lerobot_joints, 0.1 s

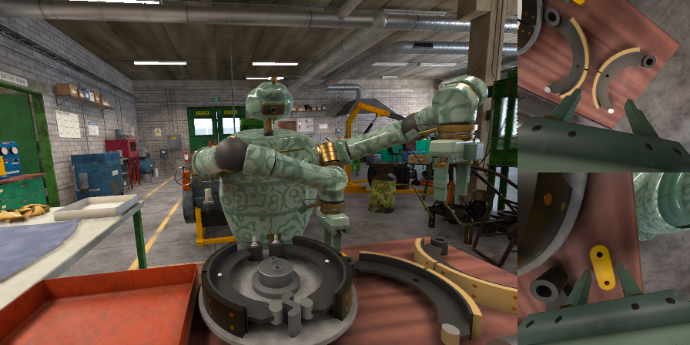R joints 115 -12 -107 90 -104 84 -16, 393 127 25, 0 0 -100, -100 -1 0, 46. L joints 135 51 -108 86 -114 122 9, 555 339 220, -1 0 -100, -31 95 0, 78. Torso joints 201. Base. Camera 1017 -167 358, -98 14 -14, 14 99 -4
{"right_j1.pos": 115.0, "right_j2.pos": -12.3, "right_j3.pos": -107.1, "right_j4.pos": 90.1, "right_j5.pos": -103.9, "right_j6.pos": 84.5, "right_j7.pos": -16.1, "right_grip.pos": 42, "left_j1.pos": 135.4, "left_j2.pos": 51.5, "left_j3.pos": -107.7, "left_j4.pos": 85.8, "left_j5.pos": -113.7, "left_j6.pos": 122.0, "left_j7.pos": 8.8, "left_grip.pos": 71, "t1.pos": 201.0, "forward.pos": 0.0, "left.pos": 0.0, "turn_left.pos": 0.0}

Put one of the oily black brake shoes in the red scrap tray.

{"right_j1.pos": 119.3, "right_j2.pos": -11.5, "right_j3.pos": -103.8, "right_j4.pos": 90.5, "right_j5.pos": -101.1, "right_j6.pos": 87.8, "right_j7.pos": -18.4, "right_grip.pos": 42, "left_j1.pos": 135.4, "left_j2.pos": 51.5, "left_j3.pos": -107.7, "left_j4.pos": 85.9, "left_j5.pos": -113.7, "left_j6.pos": 122.0, "left_j7.pos": 8.8, "left_grip.pos": 71, "t1.pos": 201.1, "forward.pos": 0.1, "left.pos": 0.0, "turn_left.pos": 0.0}
